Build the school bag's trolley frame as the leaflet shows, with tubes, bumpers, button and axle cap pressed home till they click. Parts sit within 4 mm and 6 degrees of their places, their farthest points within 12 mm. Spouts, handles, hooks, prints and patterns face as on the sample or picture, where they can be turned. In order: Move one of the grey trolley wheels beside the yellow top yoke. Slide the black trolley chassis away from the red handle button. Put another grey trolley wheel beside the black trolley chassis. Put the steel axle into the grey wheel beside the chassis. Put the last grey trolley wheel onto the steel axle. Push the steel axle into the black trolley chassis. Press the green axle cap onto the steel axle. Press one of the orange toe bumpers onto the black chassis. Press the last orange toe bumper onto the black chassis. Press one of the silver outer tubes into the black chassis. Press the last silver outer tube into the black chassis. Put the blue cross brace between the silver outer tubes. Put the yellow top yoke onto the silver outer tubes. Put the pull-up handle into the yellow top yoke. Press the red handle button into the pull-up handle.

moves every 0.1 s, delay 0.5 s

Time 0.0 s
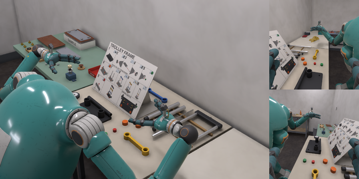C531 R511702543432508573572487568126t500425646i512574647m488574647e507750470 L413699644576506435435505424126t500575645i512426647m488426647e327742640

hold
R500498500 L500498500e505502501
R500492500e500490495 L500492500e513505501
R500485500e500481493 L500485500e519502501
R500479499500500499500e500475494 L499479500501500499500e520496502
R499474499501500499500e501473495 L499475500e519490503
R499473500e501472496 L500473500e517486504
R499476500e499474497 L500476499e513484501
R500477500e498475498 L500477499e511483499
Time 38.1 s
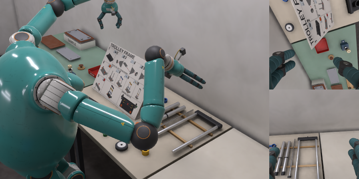C531 R555668552562564545558500419126t500425646i512574647m488574647e509674469 L470668706496598517403500474072t500545645i512456647m488456646e400633678

B507512472
B503506487
hold
hold
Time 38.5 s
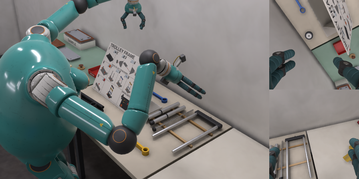C531 R554668537570564531541500409126t500425646i512574647m488574647e491674464 L501668705499598518400500494072t500545645i512456647m488456646e428633691

hold
hold
hold
hold
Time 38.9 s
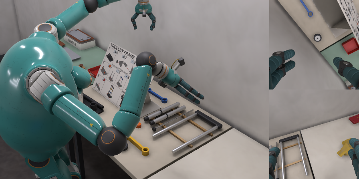C531 R553668531572564526534500406126t500425646i512574647m488574647e483674462 L512668702500598518400500502072t500545645i512456647m488456646e441633694

hold
L497514504
L495530510501501500500
L493542515502501500500
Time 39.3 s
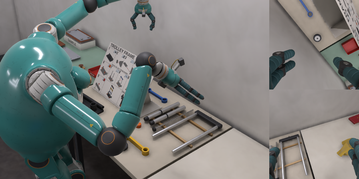C531 R553668530572564526534500406126t500425646i512574647m488574647e483674462 L512668702500598518400500501072t500545645i512456647m488456646e441633694

L492547516502501500500
L492549516
L493550516501501499500
L493550517502501499500e488516508
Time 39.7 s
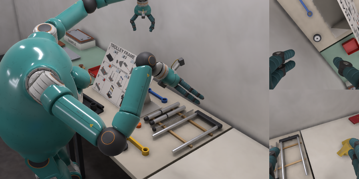C531 R553668530572564526534500406126t500425646i512574647m488574647e483674462 L511672703500598518400500502072t500545645i512456647m488456646e440634695

L493550517e491515506
L494549517501501500500
L494551518502501500500
L496549519
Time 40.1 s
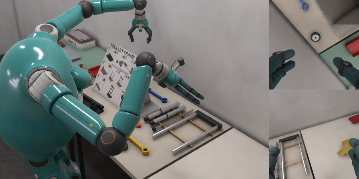C531 R553668530572564526534500406126t500425646i512574647m488574647e483674462 L508693710500598521400500503072t500545645i512456647m488456646e434643700

L497547519501501500500
L498540516501501500500
L498531513502501500500
L498517507
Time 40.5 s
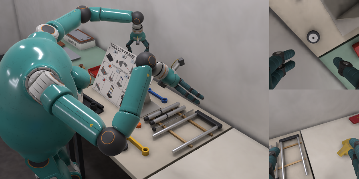C531 R553668530572564526534500406126t500425646i512574647m488574647e483674462 L505716718501597523400500504072t500545645i512456647m488456646e430651703

hold
hold
hold
Le501496500
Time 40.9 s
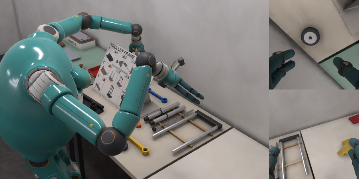C531 R553668531572564526534500406126t500425646i512574647m488574647e483674462 L503735725501597525400500506072t500545645i512456647m488456646e430660703

L501500499e503490500
Le504485499
Le505483498
Le505482497
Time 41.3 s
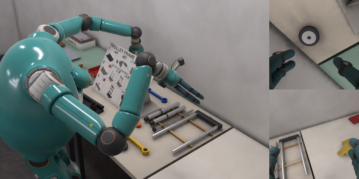C531 R553668530572564526534500406126t500425646i512574647m488574647e483674462 L503737727501597526400500506072t500545645i512456647m488456646e430662703

Le506484496
Le506485496
L500500499e507485495
Le508485494
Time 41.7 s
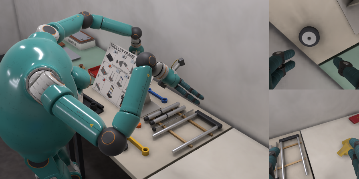C531 R553668530572564526534500406126t500425646i512574647m488574647e483674462 L503737726501596526400500506072t500545645i512456647m488456646e432659703

L500500500e508485494
Le509486493
Le509487493
Le509486492
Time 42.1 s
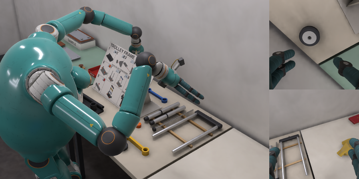C531 R553668530572564526534500406126t500425646i512574647m488574647e483674462 L503737727501596526400500506072t500545645i512456647m488456646e434651701

Le510488491
L500500500e510488490
Le511488489
Le511490489
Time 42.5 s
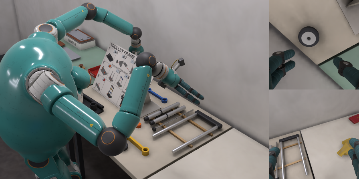C531 R553668531572564526534500406126t500425646i512574647m488574647e483674462 L503737727502596526400500506072t500545645i512456647m488456646e438645698

hold
L500499500e503497497
Le502499498
hold
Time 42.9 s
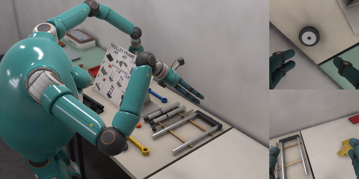C531 R553668530572564526534500406126t500425646i512574647m488574647e483674462 L503737727502596526400500506072t500545645i512456647m488456646e442639695

hold
L506511495499500501500e504513500
L511521491e507524500
L508530493e506530501
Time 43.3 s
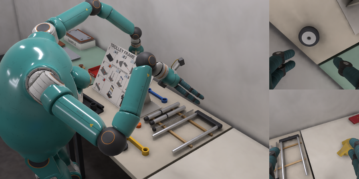C531 R553668530572564526534500406126t500425646i512574647m488574647e483674462 L503737727502596526400500506072t500545645i512456647m488456646e445636692

L504532497e502531502
L501529499e500528502
L500522500e499522502
L500517500
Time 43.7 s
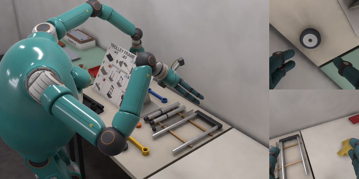C531 R553668530572564526534500406126t500425646i512574647m488574647e483674462 L505740725501597525400499506072t500545645i512456647m488456646e446638691

L500514499
L500508499
hold
hold
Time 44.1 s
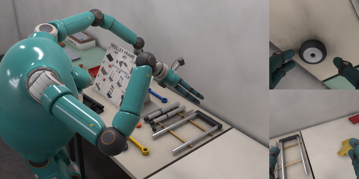C531 R553668531572564526534500406126t500425646i512574647m488574647e483674462 L506753724501597525400499506072t500545645i512456647m488456646e448652692

hold
L500502501t500496500i500504500m500504500
L501501501t500495500i500505500m500505500
Lt500495500i500505500m500505500
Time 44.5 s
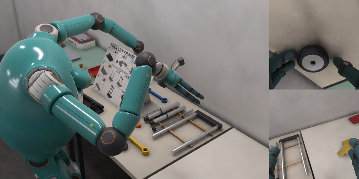C531 R553668530572564526534500406126t500425646i512574647m488574647e483674462 L506757724502597526400500506071t500545645i512456646m488456646e448656692

L499501501t500495500i500505500m500505500
Lt500495500i500505500m500505500
Lt500495500m500505500
Lt500495500i500505501m500505500
Lt500500501i500505501m500501500
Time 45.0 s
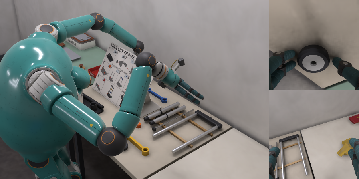C531 R553668530572564526534500406126t500425646i512574647m488574647e483674462 L507757724502597525400500506067t500542645i512458646m488459646e448657692

Lt500501500
Lt500497500i500502500m500502500
Lt500489498i500506499m500507499
Lt500483496i500512498m500512498
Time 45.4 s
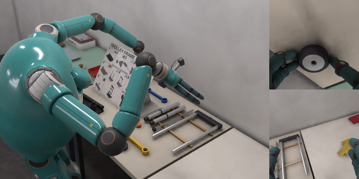C531 R553668530572564526534500406126t500425646i512574647m488574647e483674462 L507757724502597525400500506058t500537645i512460646m488464647e448657692

Lt500483496i500514498m500515497
Lt500484496i500513499m500517497
L499499501i500513499
L499492501t500484496m500517497
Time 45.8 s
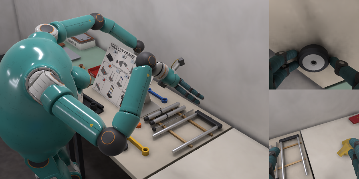C531 R553668530572564526534500406126t500425646i512574647m488574647e483674462 L507757724502597525400500506057t500536646i512461647m488464647e448657692

L499483500
L500474497499500500500
L499468494498499500500
L498460489497499500500e489469505
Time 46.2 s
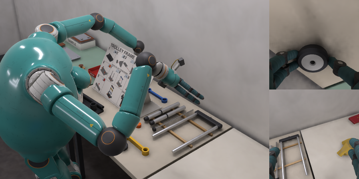C531 R553668530572564526534500406126t500425646i512574647m488574647e483674462 L507757724502597525400500506052t500533645i512463646m488464647e448657692

L497454484496499500500e487465505
L497452482495499500500e484468505
L496453482494498500500e484472505
L498452483494498499500e483473503
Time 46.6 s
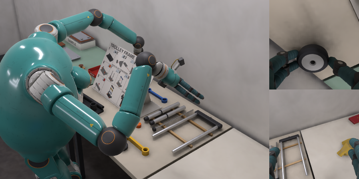C531 R553668531572564526534500406126t500425646i512574647m488574647e483674462 L506749723501597525400500506052t500533645i512464646m488465647e446652693

L497454483495499500500e485476502
L497452483495499500500e485478501
L497453482495499500500e486481501
L498451482495498499500e486480499
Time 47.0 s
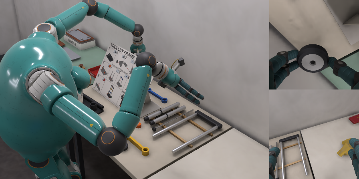C531 R553668530572564526534500406126t500425646i512574647m488574647e483674462 L505729716502598518400501504052t500533645i512464646m488465647e440638696

L497454482495498500500
L497452483495499500500
L497456484495499500500
L498462486496499500500
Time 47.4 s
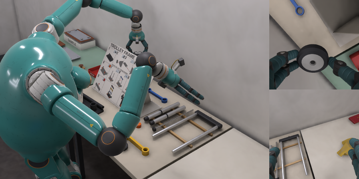C531 R553668530572564526534500406126t500425646i512574647m488574647e483674462 L504708708503599510400503502052t500533645i512464646m488465647e433627697

L498472489497499500500
L499485494e498493497
hold
hold
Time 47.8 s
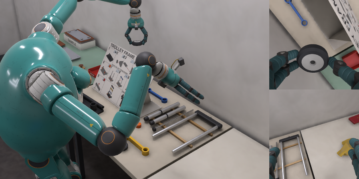C531 R553668530572564526534500406126t500425646i512574647m488574647e483674462 L503687700504600503400504500052t500533645i512464646m488465647e428619696

hold
hold
B497502502
B493506506
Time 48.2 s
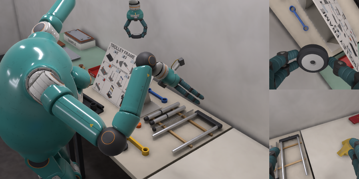C531 R553668530572564526534500406126t500425646i512574647m488574647e483674462 L502677696504600499400504498052t500533645i512464646m488465647e425615695

B488511510
B483515514
B478519517
B473523520
B469526523
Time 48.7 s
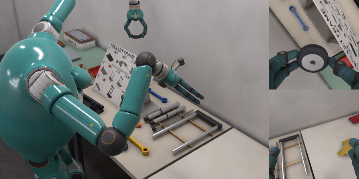C531 R553668531572564526534500406126t500425646i512574647m488574647e483674463 L502677696504600499400504498052t500533645i512464646m488465647e425615695

B466529527
B464531529
B461533531
B459534532
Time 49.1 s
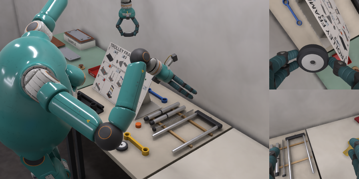C531 R546668541571564529538500408126t500425646i512574647m488574647e479674470 L488677704504600499400504494052t500533645i512464646m488465647e412615700

B458535532
B457536533
B457536533
B458535532
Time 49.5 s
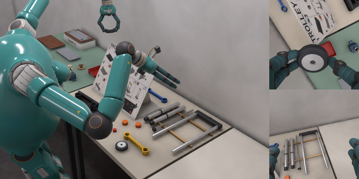C531 R530668561568564535545500411126t500425646i512574647m488574647e469674485 L460677719504600500401504486052t500533645i512464646m488465647e384615709

B460534532
B462532530
B464530528
B467528526
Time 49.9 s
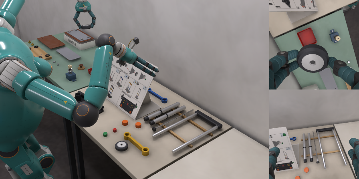C531 R508668584564564541554500416126t500425646i512574647m488574647e455674502 L423677734504600500403504476052t500533645i512464646m488465647e348615716

B470525523
B474522520
B479518517
B484514513
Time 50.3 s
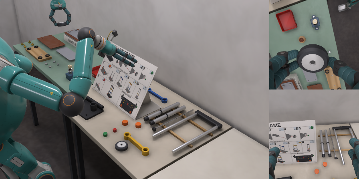C531 R485668604560564547562500421126t500425646i512574647m488574647e440674517 L385677745504600500406504467052t500533645i512464646m488465647e313615720

B489510509
B494506505
hold
hold
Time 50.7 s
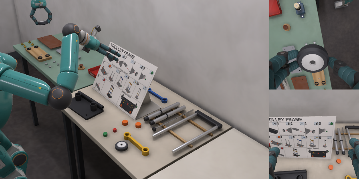C531 R466668617557564552567500426126t500425646i512574647m488574647e428674528 L356677751504600501408504460052t500533645i512464646m488465647e286615721

L510505491497499498500
L519511481494499495500
L525516474493499493500
L530518470491498492500
